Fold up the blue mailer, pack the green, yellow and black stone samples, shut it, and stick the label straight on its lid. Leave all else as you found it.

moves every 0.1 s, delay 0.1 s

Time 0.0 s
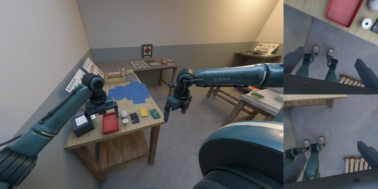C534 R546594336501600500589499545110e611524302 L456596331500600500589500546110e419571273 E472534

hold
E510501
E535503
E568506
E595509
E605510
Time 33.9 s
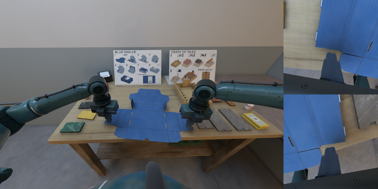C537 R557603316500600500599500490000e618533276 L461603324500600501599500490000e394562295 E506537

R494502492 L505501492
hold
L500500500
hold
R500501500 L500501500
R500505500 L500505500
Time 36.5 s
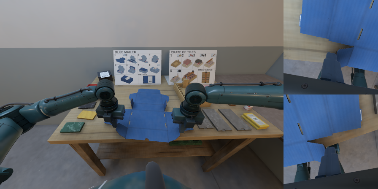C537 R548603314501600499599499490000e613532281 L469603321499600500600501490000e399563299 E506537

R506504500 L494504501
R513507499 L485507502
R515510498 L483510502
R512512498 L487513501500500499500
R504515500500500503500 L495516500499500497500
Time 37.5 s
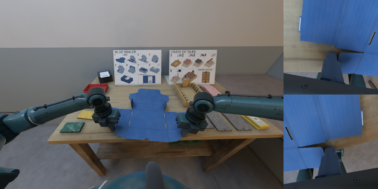C537 R551612314486599501598514489000e621540273 L465612321514599499598486490000e390566289 E506537

R495493500501500511500 L505494499499500490500
R494493500501500511500 L506493499499500489500
R489491500501500513500 L510490499498500486500
R485487501501500516500e507503488 L514487499498500484500
R481487501501500514500e504502495 L518487498499500487500
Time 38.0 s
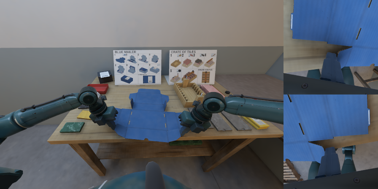C537 R548607314464593504593536490000e626542266 L469607321537593496593463491000e385565284 E506537

R481489502501500508500e498500503 L519489498499500492500
R480492502500499501500e492497513 L520491498500500498500
R479495503500500496500e486493521 L521494499501500504500
R479499503500500493500 L521499498501500508500
R480502502499500491500 L521502498501500509500
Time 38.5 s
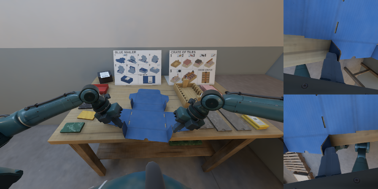C537 R537602315459591504590542490000e621540274 L480602320541591496590458490000e392567291 E506537

R482506502499500491500 L519506498501500508500
R484509502500500493500 L517510498500500507500
R486512502500500494500 L514512498500500507500
R489514501500500494500 L512514499501500506500
R492513501500500496500 L509513499
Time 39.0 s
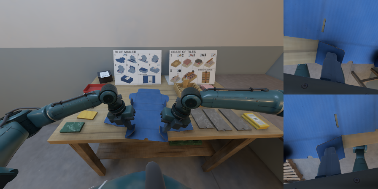C537 R527607316472596503595528490000e609539286 L489607319527596497596472490000e404570300 E506537

R494511500 L506511499500500501500e505502502
R497506500 L503507499
R499501500500500500500 L501501500
R500492500500500499500 L500492500500500501500
R501482501499500498500 L499481500500500502500
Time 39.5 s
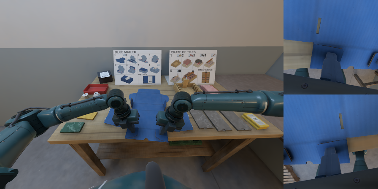C537 R525610316475597503596525490000e607539288 L491611318525597497596475490000e406570301 E506537

R502468503499500496500 L498467500501500504500
R504460507499500493530e493473502 L496459499503500506530
R508468521499500493500e488478505 L493468497509499507500
R511483537497500493500e485490509 L490484495514498507500
R513494546496500494500e480499513 L488496494516498506500
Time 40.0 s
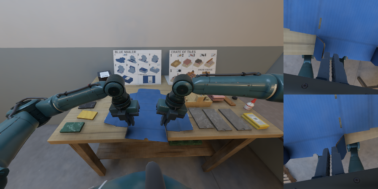C537 R528594323485599501598515489015e602530290 L489594317516598508598485489016e408561306 E506537

R513500548497499495500e478503514 L488501493516499505500
R513503549497499495500e474504515 L488503492516499505500
R513503549497500495500 L489502493516499505500
R512503549498500495500 L492502495512499504500e500496501
R512503546498500495500 L495501496508499502500e500491502
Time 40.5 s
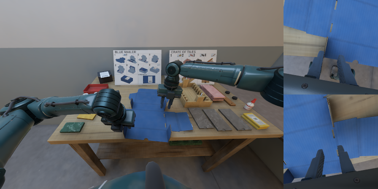C537 R536594350494600493599505489030e587532299 L482595314506593537599498489030e407559305 E506537

R510503535499500496500 L497500498504500501500e500495501
R506502524500500498500
R503501512500500499500
R501501504
hold
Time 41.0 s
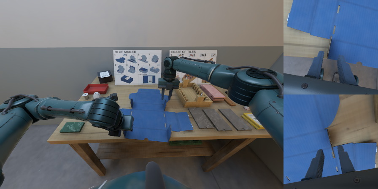C537 R540595363499600490599500489030e575535302 L481595313504591542599500490030e407558305 E506537

hold
R500506499500500499496 L500506503502500500496
R500512499 L500513508505500500500
R499521499 L501522514508500499500
R499527498 L501527517511500499500
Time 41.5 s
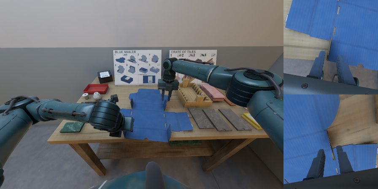C537 R540598363500600491599499489026e575538303 L481599315505588547599500490026e406561304 E506537

R499524498 L500524515509500499500
R500516499 L500516510506500499500
R500508500 L500507505
L500502501501500500500
hold
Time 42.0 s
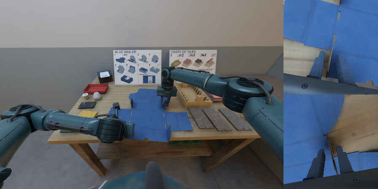C537 R539608363500600491599499489026e575542303 L482608321506582557599500490026e405565302 E506537

R500499500500500500474 L500500499500500500474
hold
hold
hold
hold
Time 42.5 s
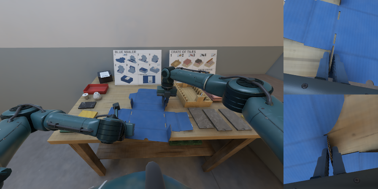C537 R539607363499600491599500489003e575542303 L482608321506582557599500490003e405565302 E506537

hold
hold
hold
R500500500502500500500 L499500501497500501500
R500499499504500500500 L499500502493500501500
R501499499507499499500e514490496 L500499503488500501500e500490503
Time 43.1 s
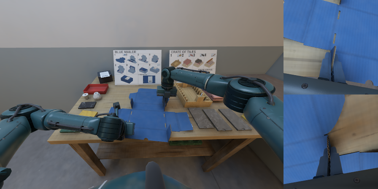C537 R539607363499600494599500488002e577541302 L482607322505585553599500489002e404565302 E506537

R501499498509499499500 L500499504484500502500
R501499498509499499500 L500500504482500502500
R501500498509499499500 L500500504481499502500
R500500498510499498500 L500500505481499502500
R500500497510499498500 L500501505481500502500
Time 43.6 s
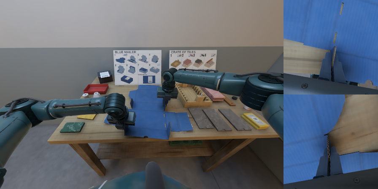C537 R539606362501599511599500489002e586536300 L482606324503598522599500490002e406561304 E506537

R501501497510499499500 L500501505481500502500
R501501497510499499500 L500502505481500503500
R501501497510499498500 L500502506482500503500
R501502497510499498500 L500503506482500503500
R501502497510499498500 L500504506482500502500
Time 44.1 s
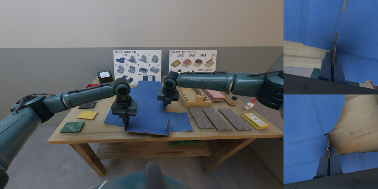C537 R539604360503595530599500489002e592533297 L482606326499599486599500489002e413560308 E506537

R501502498510499498500e506494496 L500504506482500502500e517501507
R501502498509499498500 L500505505482500503500e518493509
R501502498510499498500 L500505505482500503500e519488510
R501502497510500498500 L500506505482500503500e520488509
R501503498509500498500 L500506505483500502500e521489508
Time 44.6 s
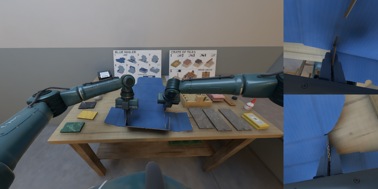C537 R538603359505588547599501489002e596531294 L483606329495588452599499490002e424556313 E506537

R501503498507499499500 L499506504488500502500e518494506
R501503499505499499500 L499505503493500502534e512498503
L499505502497500501500e508499503
hold
hold
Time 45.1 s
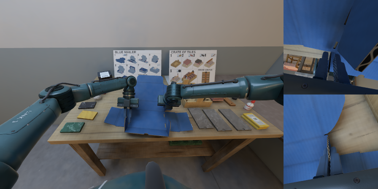C537 R538603358505584553599501489002e597530294 L483608330494580440599500490022e430554315 E506537

R501504500501500499500
L500500500500500500500
L500500501
L500499504503500500500
L501498508507500500500
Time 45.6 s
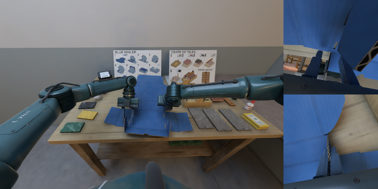C537 R538603358505584554599501489002e597531294 L483608331494581441599500490036e429554315 E506537

L501495514512500499500
L502493520516500498500
L502493525518500498500
L502496529518500499500
L504500538518500499500
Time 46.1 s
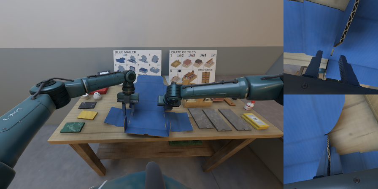C537 R538603358505584554599501489002e597531294 L484605342497594467599500490036e426549315 E506537

L505503543517500498500
L504504538513501498500
L502503527509501499500
L502502514
hold
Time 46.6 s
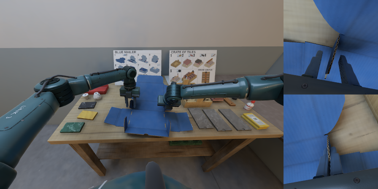C537 R538603358505584554599501489002e597531294 L486606359499599488599500489036e431548316 E506537

L500501501
L500501500500499500464
Le499495500
L500500500500500500500
hold
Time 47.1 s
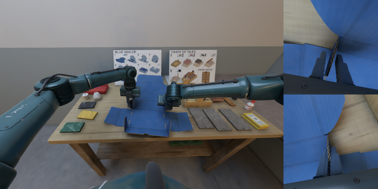C537 R538603358505584554599501489002e597530294 L485605359499599488599500490012e431546316 E506537

hold
hold
R502504500500500499534
hold
R501503501
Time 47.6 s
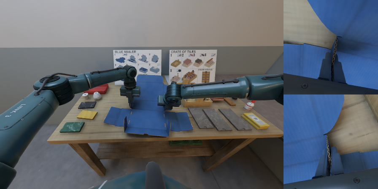C537 R539604357505584554599501489013e597531293 L486605359499599487599500490002e431546316 E506537

hold
hold
hold
R500500499
R500499492
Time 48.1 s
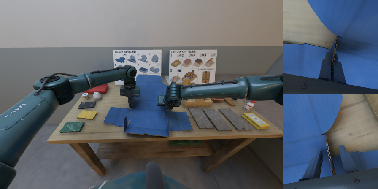C537 R539604357506584554599500489036e597531294 L485605359499599487599500490002e431546316 E506537

R499496483501500499500
R498492470503500499500e506492495
R497491459504500500500e508490493
R496493455506500500500
R496498455508500499500
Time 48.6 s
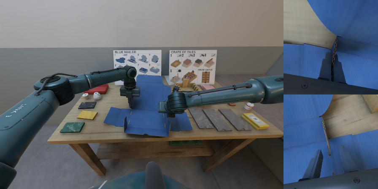C537 R537601340506580559599500490036e601528291 L485606359499599487599500490002e431546316 E506537

R496505459512500498500
R496511466514500498500
R496512478512500499500e488516511
R497509488508500500500e489511508
R499505494
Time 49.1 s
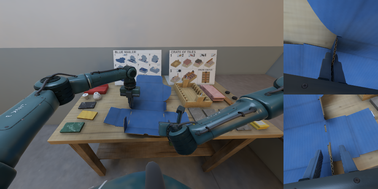C537 R535605324508566574599500489036e596535294 L485606359499599487599500490002e431546316 E506537

R500502498501500500500
R500500500
hold
R500500500500500500482
R499501500
R498501499
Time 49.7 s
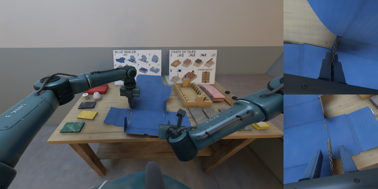C537 R535606323508565575599500489032e596536295 L485606359499599487599500490002e431546316 E506537

hold
hold
R500500500500500500482
hold
hold
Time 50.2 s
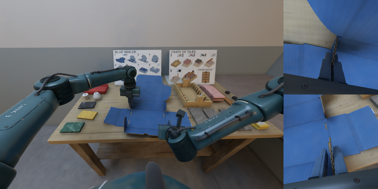C537 R535606323508565575599500489005e596536295 L485606359499599487599500490002e431546316 E506537

hold
hold
R501501501497500499500
R501502502493500500500
R502502503488501500500
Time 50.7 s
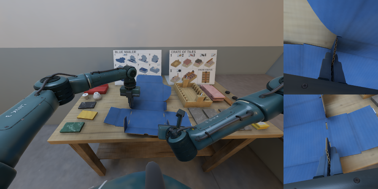C537 R534606323507568573600500490002e597535294 L486606359499599487599500490002e431546316 E506537

R502503504485501500500
R502504504483501500500e506488495 L499501500504500500500
R502505504482501500500e502489497 L499501499508500500500
R502505504482501500500e501493498 L499501498512500500500
R502506503482502500500e499496500 L499502497516500499500
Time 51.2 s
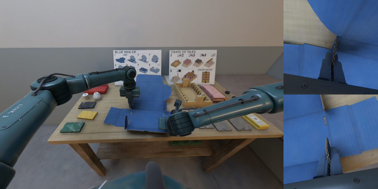C537 R534607326504586550600500491002e601530291 L485606358500600495600500490002e426546315 E506537

R502506503482502500500 L499503496518501499500
R502506503482501500500 L499503496518501499500
R502507502482501500500 L499504496517500499500
R502507502482500500500 L499504496517500499500
R502507502482500500500 L499505496517500499500
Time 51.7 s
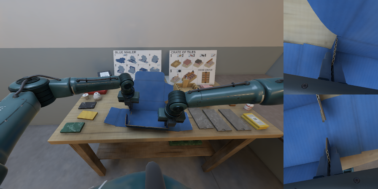C537 R535609328500599516599501490002e600531292 L485607356503595531599500490002e415545311 E506537

R502507502482500500500 L499506496517500499500
R502507502483500500500 L499506496517500499500
R501507501484500500500 L499507496516500499500
R501506501487500500500 L498507496516500499500
R500505500491500499500e489504506 L499508496515500499500
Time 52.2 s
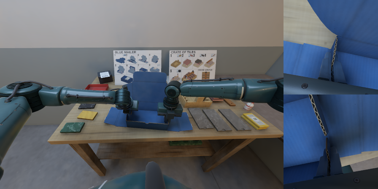C537 R535611329497599488599501489002e596537295 L485608354506581559599500490002e410550308 E506537

R500504500495499499500 L499507496511500499500
L499506497506500500500
R501504501 L499506498502500500500
R501506502500500498524 L499505498
hold
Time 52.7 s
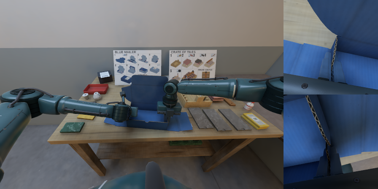C537 R535611329497598481599501490002e594537296 L485609353508569572599500490002e409553307 E506537

R501506501 L500505498
R500502501
hold
R499502500500500500500
R499500500501500500500
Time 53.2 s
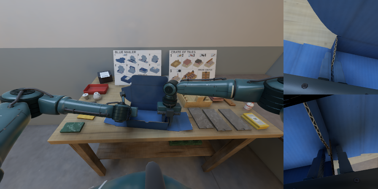C537 R535612330499598481599500490026e593537296 L485609353507569572599500490002e409553307 E506537

R499492501503500500500
R500481502505500499500
R502465503509500499500
R507456504512500499474e514470487
R523467506510500499500
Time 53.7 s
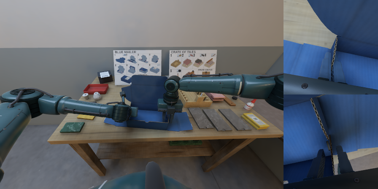C537 R536601330499600492599500490026e598528292 L485609353507569572599500490002e409553307 E506537

R539485508505500500500
R549501508
R551511507
R549520504e524509481
R544524502
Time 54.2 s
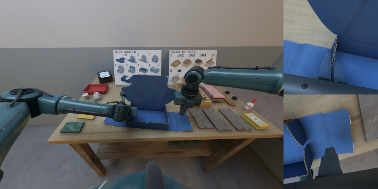C537 R559597334500600500599500489000e613529281 L485609353507570571599500490002e408553307 E506537

R534520502
R523514502
R511507501
hold
R500501500
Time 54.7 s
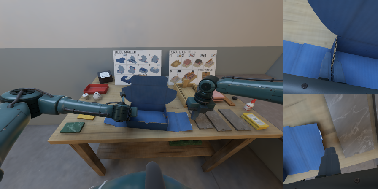C537 R573606334500600500599500490000e618533277 L485609353507570571599500490002e409553307 E506537

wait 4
R499500501
hold
hold
hold
R501505502
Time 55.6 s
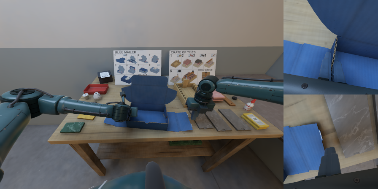C537 R573606334500600500599500490000e617533277 L485609353507570571599500490002e409553307 E506537

R502511503
R501515502500500502500
R499514501500500505500
R495509501501500508500
R491503501502501512500
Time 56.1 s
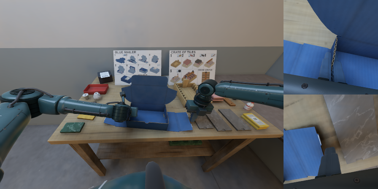C537 R573611335495600500599505489000e618537276 L485609353507570571599500490002e409553307 E506537

R490496500501500516500
R490490501501500518500
R487487501502500518500e509505488
R483487502502500518500e507504490
R480488502501500515500
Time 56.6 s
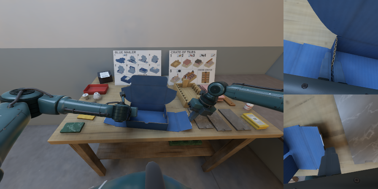C537 R568607336466594504593534490000e624540270 L484609353507570571600500490002e408553307 E506537

R479490502501500511500
R479495502500500506500
R481500502
R487508502500500498500
R492514501500499496500
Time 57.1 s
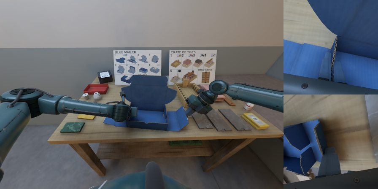C537 R559604337455589505588546490000e622541272 L484609353507570571600500491002e408553307 E506537

R496517501499499490500
R500517500498500484500e486490517
R500515500498500481500
R502512501499500480500
R502509501498500480500
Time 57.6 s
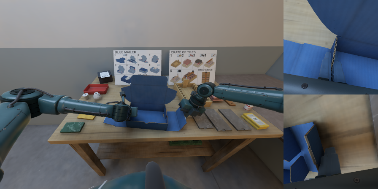C537 R558612337481598502598519489000e615538281 L484609353507570571600500491002e409553307 E506537

R501505501498500482500
R498503501499500488500
R496502501500500495500
R495500501500500500500
R495497501500500505500
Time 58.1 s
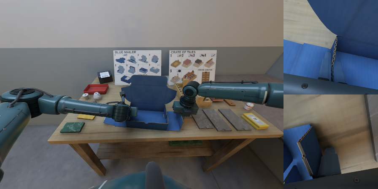C537 R557613337499600500599501489000e608535287 L484609353507570571600500491002e409553307 E506537

R494492501501499512500
R493488501502500517500
R490488501502500519500
R488488501501500520500e516507484
R486488502501500520500e513507486
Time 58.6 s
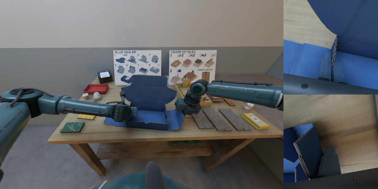C537 R553608337473596503596527490000e616538279 L484609353507570571600500490002e408553307 E506537

R484489503502500519514 Le502500501
R485492502502500519500
R487494501501500519516
R488494501501500518500
R487489502503501517513
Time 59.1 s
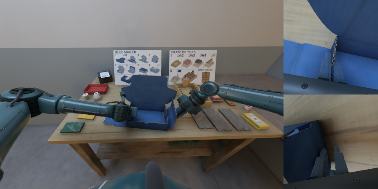C537 R546603338441580506580559491017e621545274 L485609353507570571600500490002e408552307 E506537

R490487504507506512500
R494488505511511506518
R494492507513513502500
R492495508513512499500
R491498507511511493500
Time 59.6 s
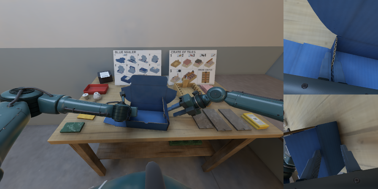C537 R541597341434568533570571493044e625545267 L485609353507570571600500490002e409552308 E506537

R492501506509510487496
R491504506507508484500
R491507507506506483496
R492511507506505482500
R494514507506505481500
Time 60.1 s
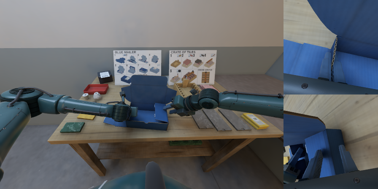C537 R536597343457576549584553491037e619537276 L484609353507570571600500490002e409552308 E506537

R496515507507504481500
R499515507507504481500e477499523
R501515506506504481500e476498522
R502514505506503482496e476499520
R503511504505502482500
